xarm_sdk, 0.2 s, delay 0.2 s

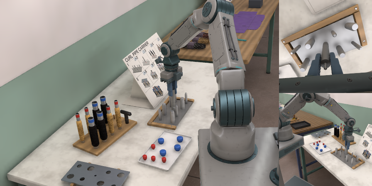R 278 -514 115, 1 2 -100, -62 -79 -2, 20. Base. Camera 194 993 906, 14 -88 -46, -99 -11 -10
arm.set_servo_cartesian([278.2, -514.4, 115.5, -179.1, 0.3, -38.1])
arm.set_gripper_position(157)
base.move(0.0, 0.0, 0.0)

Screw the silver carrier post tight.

arm.set_servo_cartesian([275.9, -515.2, 120.4, -177.6, -0.3, -38.5])
arm.set_gripper_position(4)
